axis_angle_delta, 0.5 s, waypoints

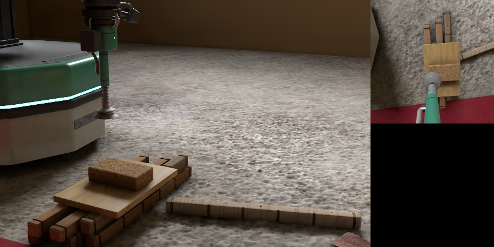R 454 -221 181, 1 0 -100, 100 -8 1, 40. Camera 912 -984 430, -35 89 -29, 93 36 1

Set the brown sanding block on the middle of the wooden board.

position: 0.1 0.0 0.1; rotation: 0.51 0.86 0.02 0.1
